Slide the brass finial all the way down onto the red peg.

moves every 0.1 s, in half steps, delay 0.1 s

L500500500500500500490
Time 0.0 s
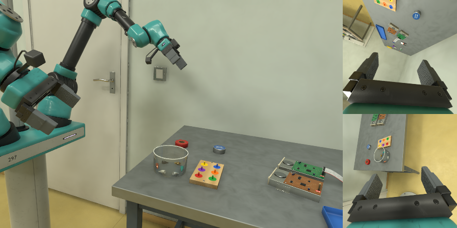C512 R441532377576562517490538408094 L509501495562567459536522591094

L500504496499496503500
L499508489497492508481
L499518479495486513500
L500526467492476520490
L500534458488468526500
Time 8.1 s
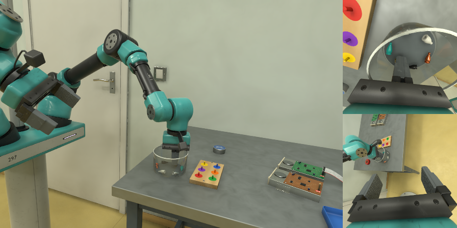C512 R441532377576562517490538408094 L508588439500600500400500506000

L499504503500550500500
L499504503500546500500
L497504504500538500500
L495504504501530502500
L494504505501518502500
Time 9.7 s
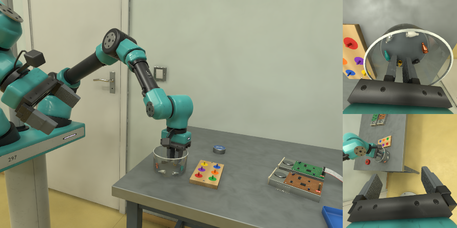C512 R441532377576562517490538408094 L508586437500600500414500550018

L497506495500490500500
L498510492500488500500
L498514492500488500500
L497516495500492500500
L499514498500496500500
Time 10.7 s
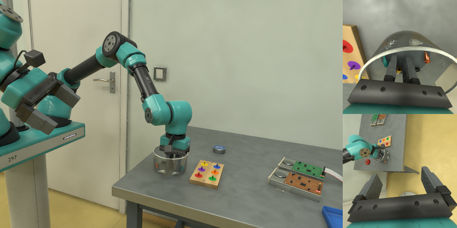C512 R441532377576562517490538408094 L507590435500600500409500541018

L500500500500500500496
hold
L500500500500500500496
hold
L500500500500500500497
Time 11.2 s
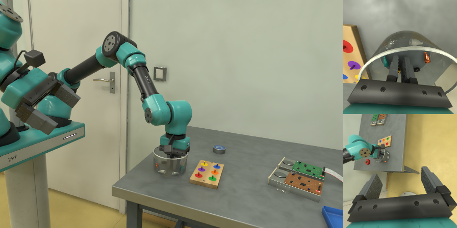C512 R441532377576562517490538408094 L507590435500600500409500541011

hold
L500500500500500500497
hold
hold
hold
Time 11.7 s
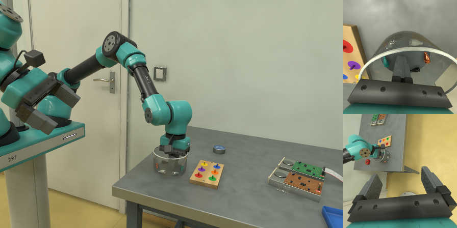C512 R441532377576562517490538408094 L507590435500600500409500541000

L500496500500500500514
L500492500500500500518
L501486502
L502484504
L503484505
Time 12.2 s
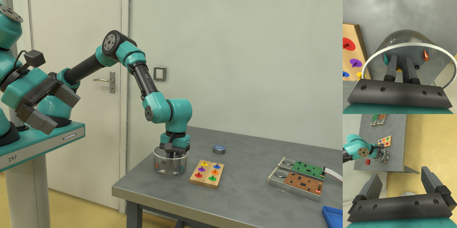C512 R441532377576562517490538408094 L507588435500600500409500541018

L503488507
L503492505
hold
hold
hold
L501500502499492498496
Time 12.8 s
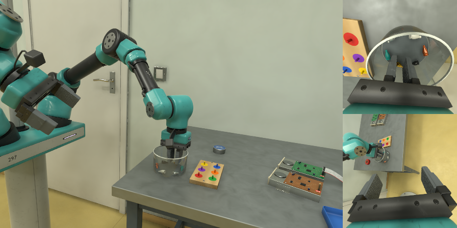C512 R441532377576562517490538408094 L508586436500600500409500541018

L501502502501482497500
L504502503500470496500
L504502505499460494496
L507500505500454491500
L505502506500454491497
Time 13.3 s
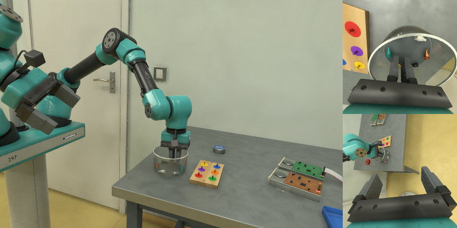C512 R441532377576562517490538408094 L508586437504600500402504521010

L504502505500454491500
L505502506501456493497
L504504505501456493500
L505504506501456493500
L504502505499466494500
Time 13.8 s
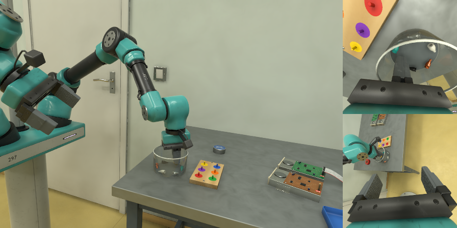C512 R441532377576562517490538408094 L510587438511599504403511478000

L504502503500476496500
L501508502
L500514500500496500500
L497510499
L495504498
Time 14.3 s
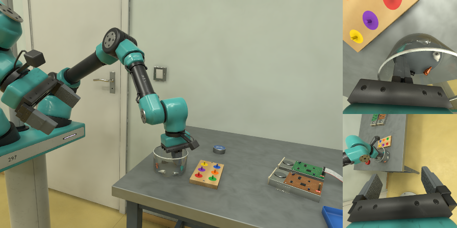C512 R441532377576562517490538408094 L510588439513599506410514460000

L491504495500502500500
L488504494500504500500
L487504495497512504500
L489504496497522508500
L491504500496534511500
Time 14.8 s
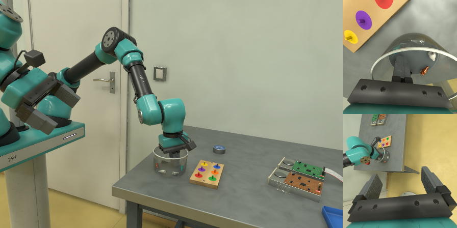C512 R441532377576562517490538408094 L508588438512599505408513463000

L494502501497542512500
L496502502498544514500
L496502502499546512500
L495502504499546507500
L495504504500546504500
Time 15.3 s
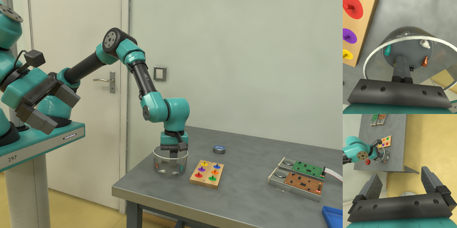C512 R441532377576562517490538408094 L507588438503600500400503499000

L497504504500546504500
L497504504501542502500
L496504502500532500500
L498502501500522500500
L498498501
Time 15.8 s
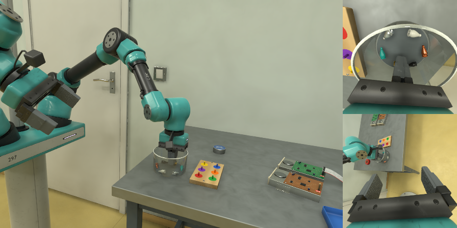C512 R441532377576562517490538408094 L506588439501600500407501536000

L500492500500504500518
L504486494
L506486490
L505492493
hold
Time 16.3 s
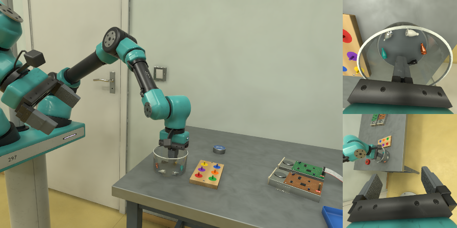C512 R441532377576562517490538408094 L506586438501600500409501541000

L502500499
hold
hold
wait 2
L498506496500496500500
L499512494500494500500
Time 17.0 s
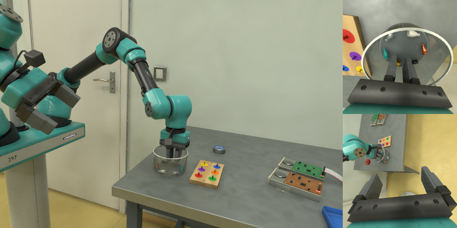C512 R441532377576562517490538408094 L507586438501600500409501541018

L500516496500494500500
L501518497500496500500
L501514497
L500510500
hold
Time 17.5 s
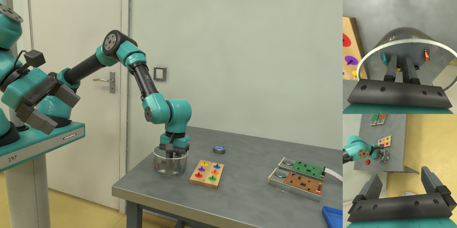C512 R441532377576562517490538408094 L507590437501600500407500537018

L500502500
hold
hold
L500500500500500500496
hold
L500500500500500500496
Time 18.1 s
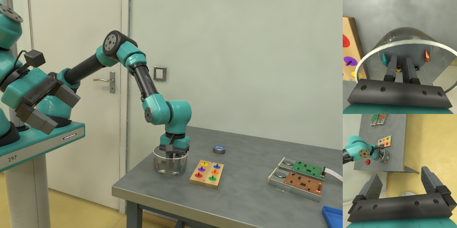C512 R441532377576562517490538408094 L507590437501600500407500537014

hold
L500500500500500500497
hold
hold
hold
R505500502502498499494 L499494498
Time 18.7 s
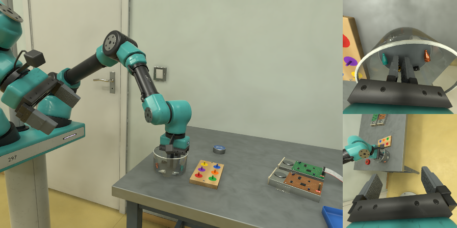C512 R441532377576562517490538408094 L507590437501600500407500537011

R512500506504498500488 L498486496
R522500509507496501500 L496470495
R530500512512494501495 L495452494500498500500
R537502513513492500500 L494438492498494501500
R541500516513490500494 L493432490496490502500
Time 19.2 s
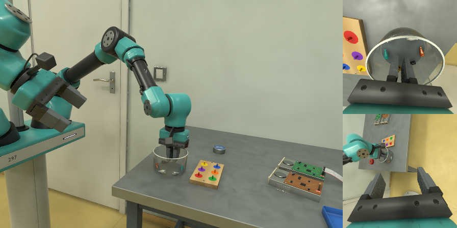C512 R447532379575561525493544411077 L506582436501600500407500536011

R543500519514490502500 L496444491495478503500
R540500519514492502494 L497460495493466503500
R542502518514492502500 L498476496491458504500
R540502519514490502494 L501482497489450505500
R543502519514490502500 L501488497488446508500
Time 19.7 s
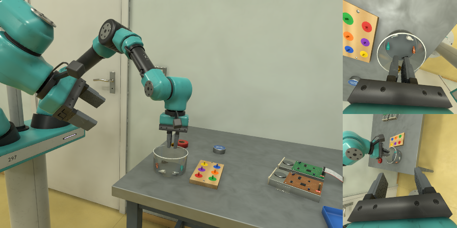C512 R458533384571558539500556417061 L505570434499600493400499508011

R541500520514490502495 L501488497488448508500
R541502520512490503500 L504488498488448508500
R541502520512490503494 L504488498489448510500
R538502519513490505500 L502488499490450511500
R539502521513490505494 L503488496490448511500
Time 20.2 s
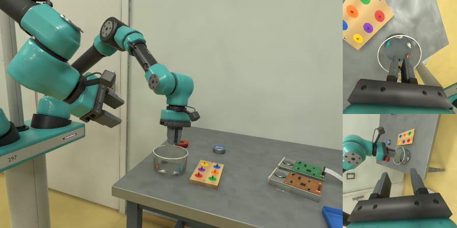C512 R469533390565555553506566425048 L505567433497598481409490460011

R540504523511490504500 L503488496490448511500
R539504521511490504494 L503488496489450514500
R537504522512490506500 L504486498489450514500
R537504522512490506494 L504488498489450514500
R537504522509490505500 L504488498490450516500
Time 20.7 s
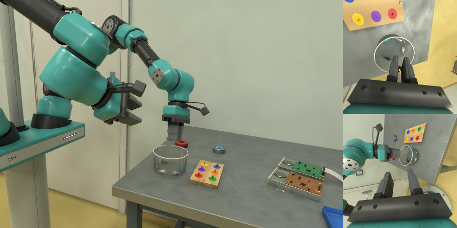C512 R480534396556551565509574433032 L506563432497595470441474424011

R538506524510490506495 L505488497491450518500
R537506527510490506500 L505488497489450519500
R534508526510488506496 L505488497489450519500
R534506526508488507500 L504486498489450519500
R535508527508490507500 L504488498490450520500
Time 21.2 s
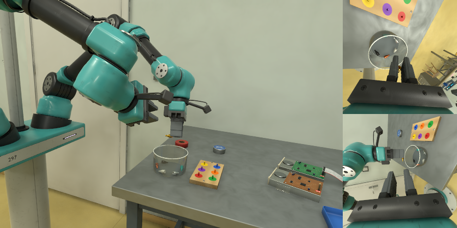C512 R490536402546548574511580441021 L508560432498591460488460409011

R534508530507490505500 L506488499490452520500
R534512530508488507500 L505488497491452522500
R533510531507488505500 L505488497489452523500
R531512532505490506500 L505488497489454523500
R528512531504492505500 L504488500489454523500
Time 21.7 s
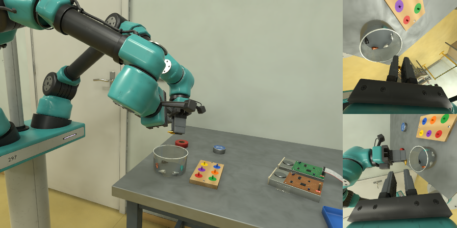C512 R499538411535546582511584448021 L509557431500587450538454420011

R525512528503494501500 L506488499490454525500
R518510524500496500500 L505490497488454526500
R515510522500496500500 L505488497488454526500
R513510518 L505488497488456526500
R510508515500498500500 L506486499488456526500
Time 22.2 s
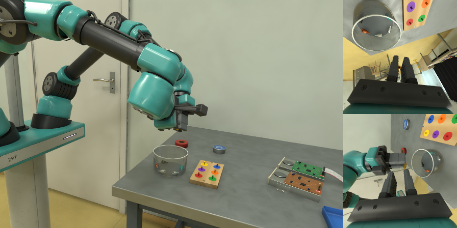C512 R505541418529545584513585450021 L510554431504582442578461451011

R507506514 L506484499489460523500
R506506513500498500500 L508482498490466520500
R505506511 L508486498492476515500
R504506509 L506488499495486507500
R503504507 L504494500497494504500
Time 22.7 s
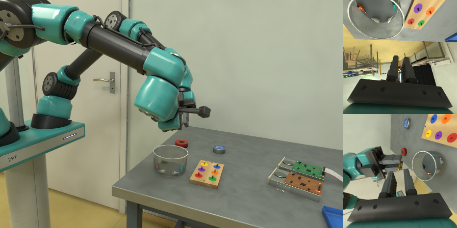C512 R507543421528545585513585450021 L512550430508577437595474481011

R503502505500498500500
L500500500
hold
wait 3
R501500502498502501500
R500502504494502501500
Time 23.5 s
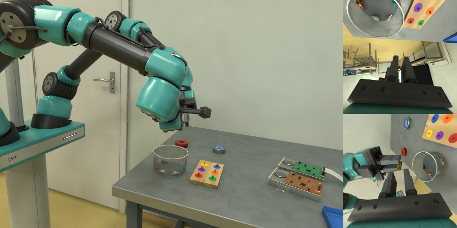C512 R507544422527545585514585450021 L513549430508577436595475482011

R500502509488502503500
R502504513484504503500
R502504514482504504500
R503504512484504503500
R503506512487502502500
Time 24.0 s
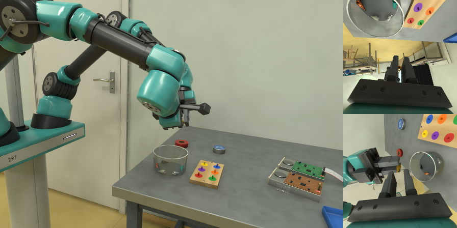C512 R507544425528555578510580440021 L513549430508577436595475482011

R504508513
R504508513
R505508511498500501500
R503506507
R502504504
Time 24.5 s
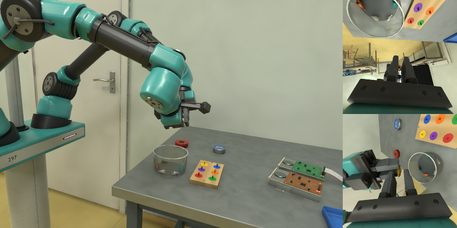C512 R508546428529560575509576435021 L513549430508577436595475482011

hold
R501500502
hold
hold
R500500500500500500493
hold
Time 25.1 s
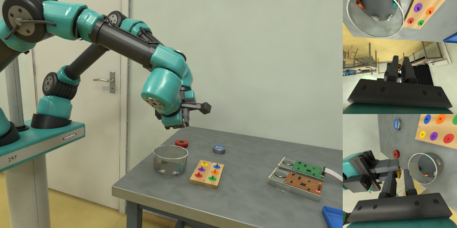C512 R509547428528560574509576435021 L513549430508577436595475482011

hold
R500500500500500500495
hold
R500500500500500500496
hold
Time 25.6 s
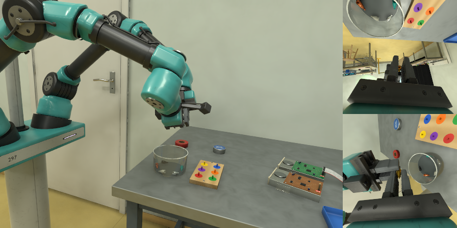C512 R509547428528560574509576435011 L513549430508577436595475482011

hold
hold
hold
L500500500500500500511
hold
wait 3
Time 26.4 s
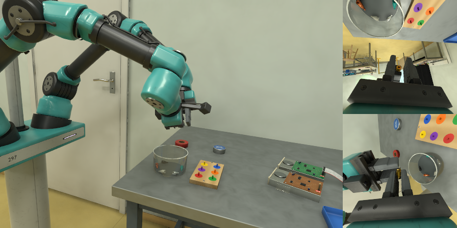C512 R509547428528561574509576435010 L513549430508577436595475482022

hold
R499500498 L503504505
R500500496499500498500 L504510513
R504500494496498497500 L505516529
R506502490494496496500 L506516546503498501500
R511506486486490494500 L504510564504498503500
R515512484477482489500 L498502579506500504500
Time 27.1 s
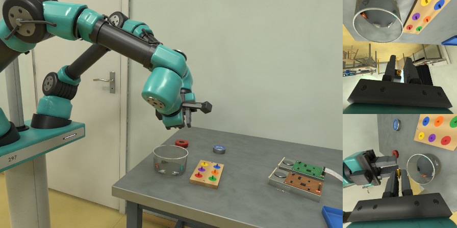C512 R509547427528562573511574433010 L514552436508577437595476483022

R522520485469474486500 L492490590506502504500
R525528483464468486500 L487478593505502502500
R528534484461466488500 L483468595505500502500
R526534485459464489500 L479464590505500502500
R525534488459464489500 L478464579504502500500
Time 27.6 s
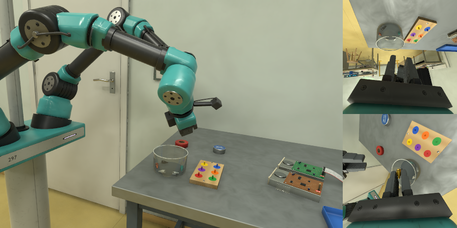C512 R515553422520578559537550422010 L511548460506580441596479481022

R525538488458462491500 L482468569504502498500
R525540488458462496500 L488478548
R523540489459462498500 L491486533502500499500
R521542488459462498500 L496492515
R517542490461462501500
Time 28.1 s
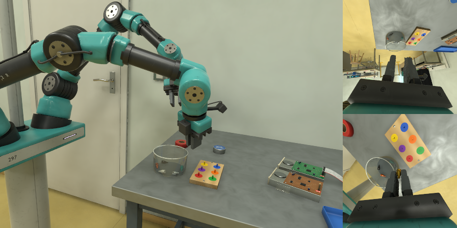C512 R522563419509595531567517428010 L507541477507582443596478480022

R516546492464464504500
R514548491469470504500
R511546495478480504500
R507538497487488504500
R504526498
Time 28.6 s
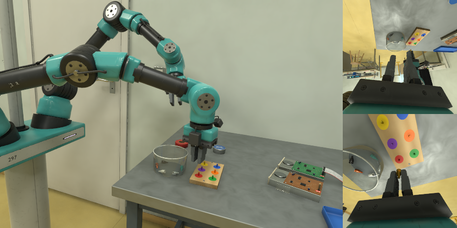C512 R526575416501600503586500448010 L507541477507582443596478480022

R500514500
R500506500
hold
hold
hold
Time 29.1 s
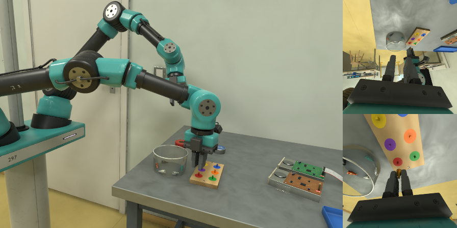C512 R527579416500600500587500450010 L507541477507582443596478480022

hold
R499504503502500499500
R500508504504500498500
R501514506507500497500
R501518506509500496500
R500516504507500497500
R502514504
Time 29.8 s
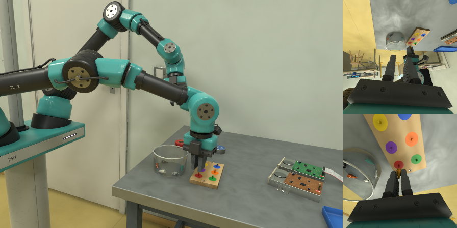C512 R527581417502600505587500450010 L507541477507582443596478480022

R501512502
R500510500
R499508498
R500508500
R500506500
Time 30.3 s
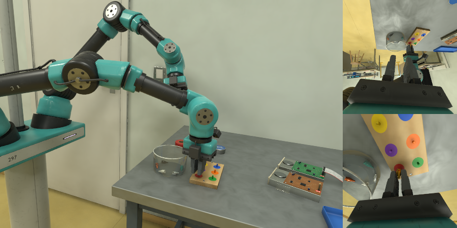C512 R527584418503600506587500450010 L507541477507582443596478480022

R500504500
hold
hold
hold
R500502500
R500506500
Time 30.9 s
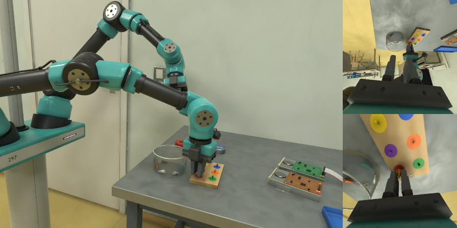C512 R527585418503600506587500450010 L507541477507582443596478480022

R500510500
R500510500
R500508500
R500508500
R500510500
